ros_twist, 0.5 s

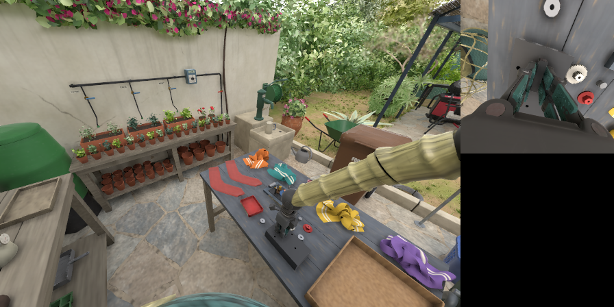R 599 112 74, 0 0 -100, 95 -30 0, 17. Base. Camera 120 55 810, 65 51 -56, 62 -78 0

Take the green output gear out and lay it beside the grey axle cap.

twist: {linear: {x: 0.002, y: 0.000, z: 0.020}, angular: {x: 0.00, y: 0.00, z: 0.00}}
gripper: {position: 0.031}
cmd_vel: {linear: {x: 0.000, y: 0.000}, angular: {z: 0.000}}
